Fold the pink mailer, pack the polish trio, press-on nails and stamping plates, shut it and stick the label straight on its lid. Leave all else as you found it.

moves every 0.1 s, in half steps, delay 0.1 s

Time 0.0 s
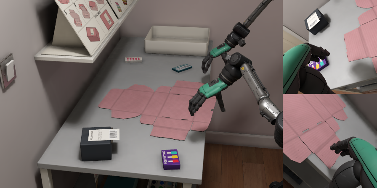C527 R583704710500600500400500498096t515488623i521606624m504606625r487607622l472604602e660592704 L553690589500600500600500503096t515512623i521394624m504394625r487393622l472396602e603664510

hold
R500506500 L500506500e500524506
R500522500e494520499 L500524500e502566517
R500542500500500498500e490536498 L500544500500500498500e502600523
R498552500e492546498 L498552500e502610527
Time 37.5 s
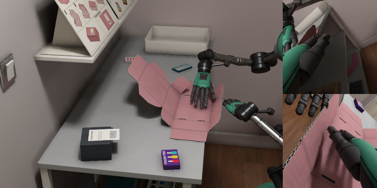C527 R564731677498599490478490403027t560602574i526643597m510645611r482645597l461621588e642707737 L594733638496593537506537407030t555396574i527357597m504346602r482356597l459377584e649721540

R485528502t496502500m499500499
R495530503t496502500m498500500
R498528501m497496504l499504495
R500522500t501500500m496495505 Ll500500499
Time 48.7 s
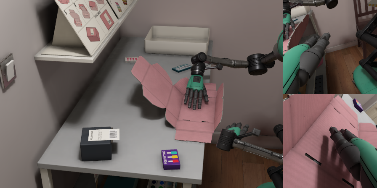C527 R557735678495599487483486402030t556604574i527642597m505654601r482645598l461619590e637708734 L587730584542587526497530405030t555396574i527357597m504346602r482355598l460377585e643710528

Ri499494506l499503496 L427494496497502505500e441470514
L429494503498502508500e442472519
Ri499495506 L433492514501504513500e448478528
Rm500470523 L437490530504506517500r499499498
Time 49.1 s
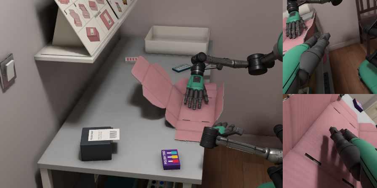C527 R557735678495599487483486402029t556604574i527642597m504654601r482645597l461620588e637708734 L572728584539589524494529404030t555396574i527357597m504346602r483355598l460377585e629704532

L444490542505508520500
Ri499495506 L451492550505508520500r499499498
L457494555507510522500r499499499
Ri499496505 L465496559508512525500
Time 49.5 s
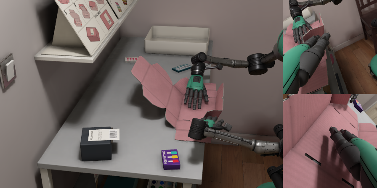C527 R557735678495599487483486402029t556604574i526642598m504654601r482645597l461620588e637707734 L561726593527593526483531407030t555396574i527357597m504346602r483356597l460377585e620701540

Ri499496504 L475500560508514525500m500499499
L486504558509516523500
Ri500497504 L494508550506514516500m499499498
L503510540504510509500m499500500
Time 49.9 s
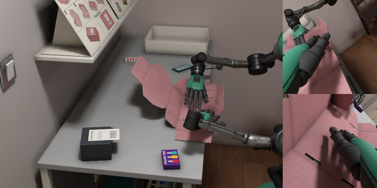C527 R557735678495599486483486402030t556604574i526643598m504654601r482645597l461620588e637707734 L556726605514594530467533411030t555396574i527357597m505346602r482355597l460377585e616701547

Ri500497504 L505508528501506504500m499500499
Ri499493507
hold
R502532507518500492500i500497503 Lm501500500
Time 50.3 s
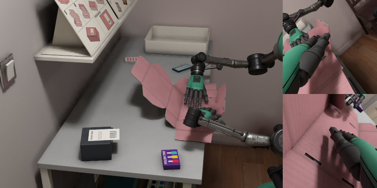C527 R557735678495599486483486402030t556604574i526643598m504654601r482645597l461620588e637707734 L557727610512595530463533413030t555396574i527357597m504347601r482355597l460377585e615703550

Ri500496504
Ri500498502 Lm501501502
Lm500501501
Ri500497502
L497502503
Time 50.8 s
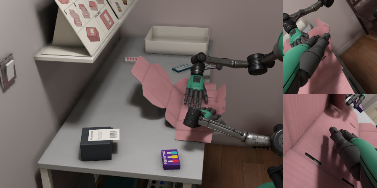C527 R557736678496599486484486402030t556604574i527643597m504654601r482645597l461621588e637708733 L557727610512594530463533413030t555396574i527357597m504347602r482355597l460377585e615703550

hold
Lm501501501
Ri500498502 Lm500499500
hold
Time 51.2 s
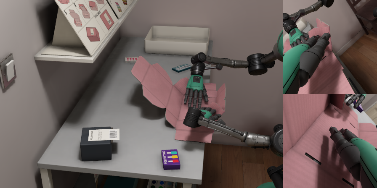C527 R557736678495599486484486402030t556604574i527643596m504655600r482645597l461621588e637708734 L557727610512594530463533413029t555396574i527357597m504347602r482355597l460377585e615703550

hold
Ri500499502 L498490493498496500500m500500499
L499476485496490501500m500501500
Ri500498503m500470524 L500458475496484501500m500502501
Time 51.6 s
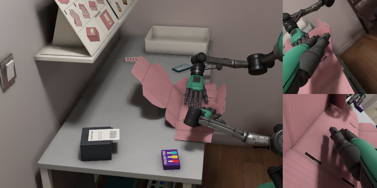C527 R557736678495599486484486402030t556604574i527644596m505655600r482645597l461621588e637708734 L557726609512595530465532412030t555396574i527357597m504347602r482355597l460377585e616703549

Ri500496504 L499446469494480500500m501500500
L494444466494478500500m501500500
Ri500497504 L485454468494476500500m500499499
Ri500496505 L458476471494472500500e497480479
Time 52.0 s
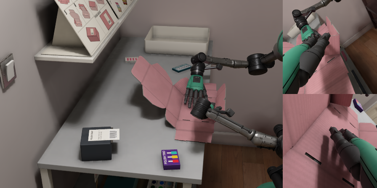C527 R557736678495599486483486402030t556604574i527643596m505655600r482645597l461621588e637708734 L557714602506596527478528406029t555396574i527357597m505347603r482355597l460377585e618701542

L432498477494468500500
Ri500496504 L413512478494466500500
L404518480494466500500
L402522480494464500500
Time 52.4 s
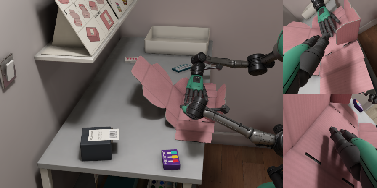C527 R557736678496599486483486402030t556604574i527643597m505655600r482645597l461621588e637708734 L542714596500597524501524403029t555396574i527357597m504347602r482355597l460377585e616697541

L403524482494466500500
L409534486496470501500
Rl500499500 L419546492496476501500
L449560500498486501500
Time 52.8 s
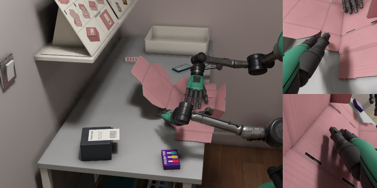C527 R557736678495599486483486402030t556604574i527643597m505655600r482645597l461621588e637708734 L522719592495598520525520405029t555396574i527357597m504347602r482355597l460377585e609691548

Rm499470524 L477568509500494502500
Rl499504495 L500560518503496503500
Ri500496505 L513540524507496504500
L528516521509498504500
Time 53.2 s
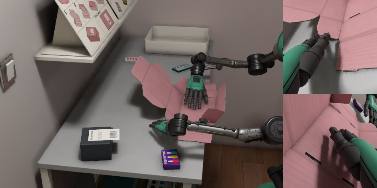C527 R557736678496599486484486402030t556604574i527643597m505655600r482645597l461619590e637708734 L519731595493598521530522407029t555396574i527357597m504347602r482355597l460377585e607692553

L541496516511500505500
L550484512510506502500
L551478511506510500500e531518465
Ri501496504 L547476520502514499500e521506474
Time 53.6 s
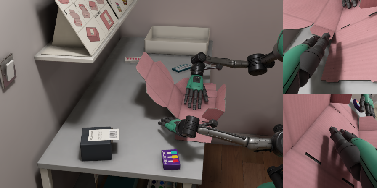C527 R557736678496599486484486402030t556604574i527644597m504655600r482645597l461621588e637708734 L528729598491596528527529408029t555396574i526357597m504347602r482355597l460377585e616701547

L542478529500516500500i502499499
L536486536500520500500
L529496540500520498500
L513500548500520498500
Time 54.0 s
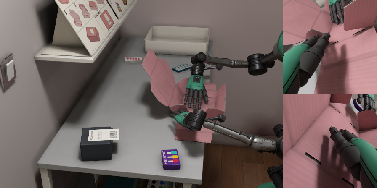C527 R557736678496599486484486402030t556604574i527643597m504655600r482645597l461621588e637708734 L538725604494596529516529406030t555396574i526356597m504347602r482355597l460377585e619703543

L500504551500518500500m501500500
L493506544500512500500i499500500
L492508531500508500500
L494506515m501500500
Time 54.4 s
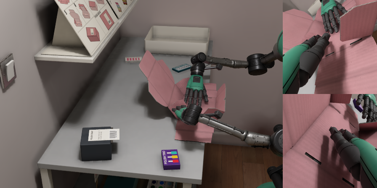C527 R557736678496599486484486402030t556604574i527643597m504655600r482645597l461621588e637708734 L539725614497595530506530405030t555396574i527356596m504347602r482355597l460377585e615702549

L497504505
hold
hold
L503492495500498498500
Ri500496505l500499500 L512478486500494498500
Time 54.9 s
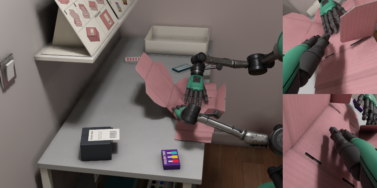C527 R557736678496599486483486402030t556604574i527643597m504655600r482645597l460621588e637708734 L539726615498595530504530405030t555396574i527356596m505347602r482355597l460377585e614702551

L520462476502492500500
L529452468502490500500
Ri500497504l499504495 L532452463504490499500m500499500
Ri500497503 L535460459506488500500
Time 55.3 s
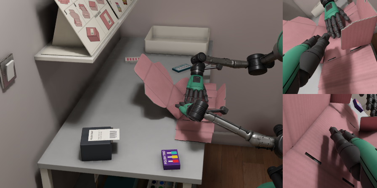C527 R557736679496599486484486402030t556604574i527644597m504655600r482645597l461618591e637708734 L543718610495595531510531406030t555396574i527356596m505347602r482355597l460377585e619703544

L542484447508486500500
R505528505i500496505 L549508434508484500500m500499499
R509530504i500497503 L554526425510484500500m500498498
R514530503 L557534421512482501500
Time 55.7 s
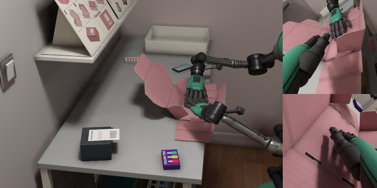C527 R557735678496599486484486402030t556604574i526643598m504654601r482645597l461621588e637708734 L553713598491593535519537409030t555396574i527356596m505346602r482355597l460377585e632706532

R519530505i502497503 L558540424512482503500
R522530503i503497502 L560544430512480503500
R518530502i503497503 L566554448514480503500
R516530504m507470524 L572566468516478504500
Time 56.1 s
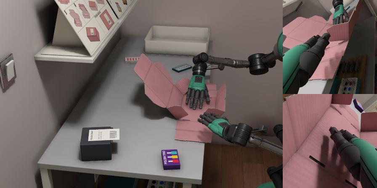C527 R560736678495599487482486403030t556604574i526644597m498654600r482645597l461621588e639708735 L565721582483589542531545416030t555396574i527356596m505346601r482355597l460377585e656709521

Ri502496504m509470524 L572574483515476506500
Ri502496504m511470524r500500501 L568578490515476508500
Rm512470524 L552584498515474508500
Ri502496505m513470524 L529588507515474508500
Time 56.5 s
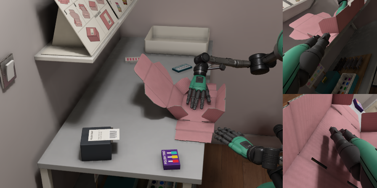C527 R560736678495599487481486403030t556604574i526643596m496654600r482645597l460621588e640708735 L581735577470582548541557429030t555396574i527356596m505346601r482355597l460377585e684713526

Ri502495505m514470524r500500499 L498578516512478509500
Ri502496505m514470524r500500499 L474560520509484506500
Rm514470524 L454526520503492503500
Rm514470523r500499501 L447496516e454512493
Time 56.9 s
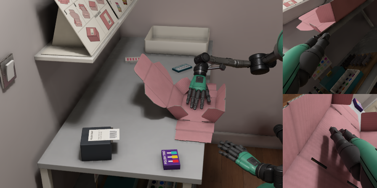C527 R560736678495599487481486403030t556604574i527643597m498654600r482645597l460621588e640708735 L581751580457575550548566442030t555396574i527356596m505346601r482355597l460377585e693721541

Rm513470524 L456462512498502500500e457498473
Rm513470524 L467438508497508497500
Ri500496504m514470523 L471422507493516494500m499500500
L473418508490524491500
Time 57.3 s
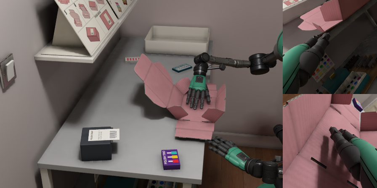C527 R560736678495599487480486403030t556604574i528644597m500654600r482645597l460621588e640708735 L572745582459576550548565441030t555396574i527356596m505346602r482355597l460377585e684721537

Ri500496504m515469523 L477420509486528490500
Rm515469523 L482424514484528490500m500499498
Ri499496504m516469523 L482432524483528492500i499500500m500499498
L482442533482528491500i497500500m500498497
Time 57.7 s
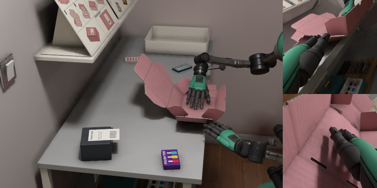C527 R560735678495599487480486403030t556604574i528643597m502654601r482645597l460621588e640708735 L568728584474583548539555426029t555396574i529357597m504348604r482355597l460377585e668714525

Rl500499500 L482454539482528491500i496499499
Rm514470522 L483462545482528491500
L485474554481528493500m501497497
Ri499496504l499504495 L487484563481526493500
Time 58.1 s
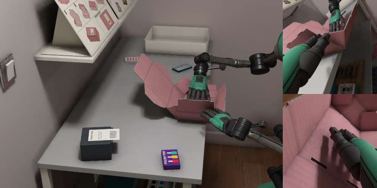C527 R560735678495599487480486403030t556604574i527643597m504654601r482645597l461619590e640708735 L566717592488591541523542412029t555396574i531356596m503349605r482355597l460377585e649709524

L490500574481524495500i493501502m502497496
L496508582484522496500i499501501m502498497
Ri498496505m512470522 L499512570488516497500m501499497
Rm511470522 L500510551492512500500i501500500m501500499
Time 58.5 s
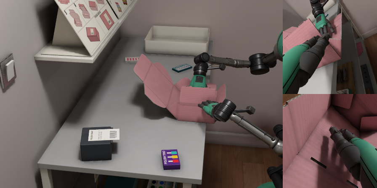C527 R560735678495599486480486403030t556604574i527643597m506654601r482645597l460620589e640708735 L565716606497595530507530405031t555396574i525356597m504345600r482355597l460377585e633707532

Ri498497504 L499506529m501501500
Rm511471522 L499506512m502503503
Ri499498503 L500506506498502500500m502504504
Lm502505505
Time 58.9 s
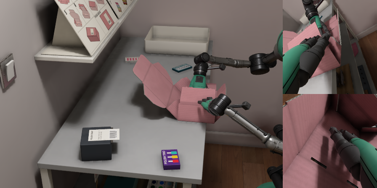C527 R560735678495599486480486403030t556604574i527643598m506654601r482645598l460621588e640708735 L565717612499596527502528404031t555396574i526356597m504345599r482355597l460377585e629707536

Ri499497503m510471522
Ri499494506 Lm503503504
hold
Ri499497502 Lm503503504
